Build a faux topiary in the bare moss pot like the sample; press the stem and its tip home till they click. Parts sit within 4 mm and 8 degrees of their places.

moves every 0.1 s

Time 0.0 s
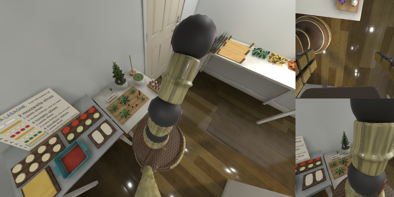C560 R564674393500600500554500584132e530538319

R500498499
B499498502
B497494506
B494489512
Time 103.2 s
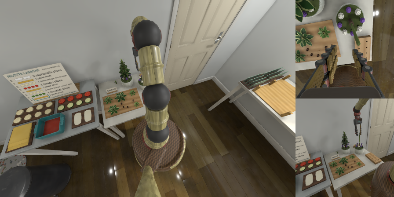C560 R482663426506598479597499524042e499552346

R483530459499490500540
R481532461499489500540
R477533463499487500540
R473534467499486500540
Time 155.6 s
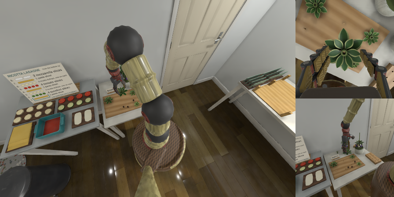C560 R440686386499600500562501579074e485546323

R524472524500499499500
R524472525
R524472524500499499510
R523472524
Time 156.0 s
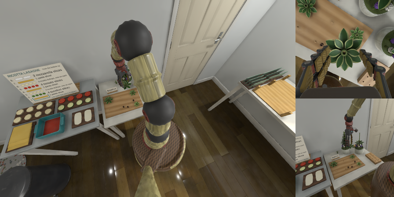C560 R451675397500600499560501580071e491543324

R523472524501499500500
R524473524501499500500
R525472524500499499505
R524473524500499499500
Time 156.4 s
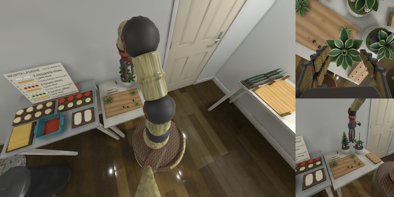C560 R461663408499600499559501581077e496541325

R524473524
R524475523
R524475524
R522480521
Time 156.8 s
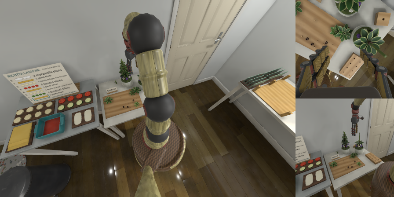C560 R471653419499600499559501581074e500541328

R518485517
R512491511
R506497505
R502500501
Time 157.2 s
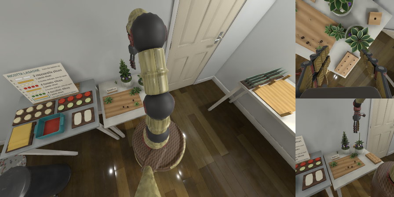C560 R476649425500600499559501581074e501542330

hold
hold
hold
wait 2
R500498497
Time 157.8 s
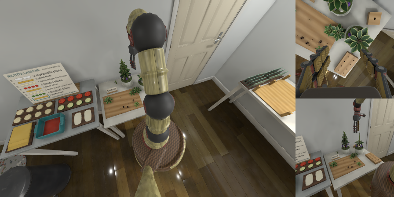C560 R476649425500600500559500581074e501542331

hold
hold
hold
R499502496501497500524
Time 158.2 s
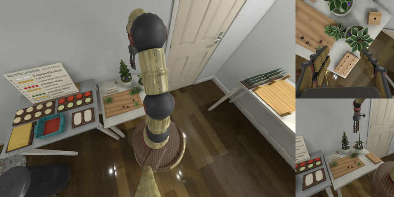C560 R476649425500600500558500581074e501542330

R497505494501493500500
R496507492501489499500
R495508492502485499500
R495510491502483499500
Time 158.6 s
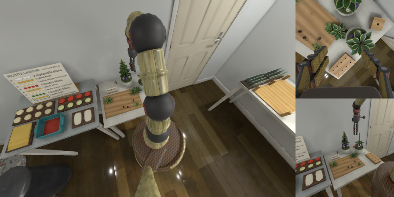C560 R474654422501600502542498591085e500541329

R495509491502482499500
R495509491502481500500
R495510491503481500500
R495509491503481499500
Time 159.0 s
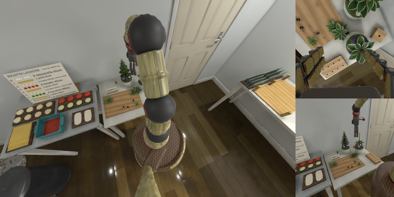C560 R472659419501600506515494599098e500541327

R494509491502481499500
R494510491502482499500
R495510491502482499500
R495509492503482500500
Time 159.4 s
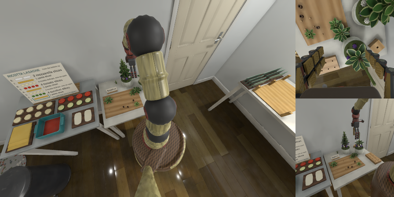C560 R469664416500600509487491599099e499541325

R495509491502482500500
R495509491502481499500
R494509491502481499500
R494509491502482499500
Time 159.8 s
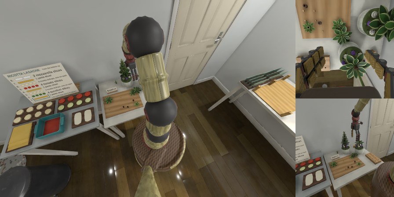C560 R467668413499599512459489591099e498541323

R494509491503482499500
R495510491503482500500
R495510492502481500500
R496510493502481499500
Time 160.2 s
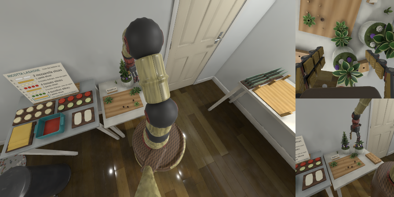C560 R464673410496599514435486575098e498541322

R496511493502482499500
R496512493502482499500
R496512494502482500500
R497512494502482500500
